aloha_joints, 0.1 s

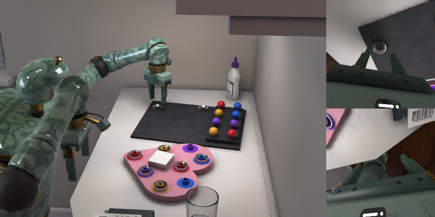R joints 155 48 -81 123 -91 133 -144, 369 -183 160, 0 0 -100, 0 -100 0, 110. L joints 144 78 -98 99 -137 145 17, 497 464 60, 0 -1 -100, 80 -61 0, 56. Torso joints 101. Base. Camera 713 -1133 808, -11 89 -44, 99 12 -1
[2.509, 1.355, -1.703, 1.720, -2.396, 2.538, 0.300, 0.51, 2.709, 0.833, -1.411, 2.149, -1.592, 2.325, -2.521, 1.00, 0.101, 0.000, 0.000, 0.000]

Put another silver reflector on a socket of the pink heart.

[2.482, 1.372, -1.701, 1.735, -2.393, 2.505, 0.308, 0.51, 2.709, 0.833, -1.411, 2.149, -1.592, 2.325, -2.521, 1.00, 0.100, 0.000, 0.000, 0.000]
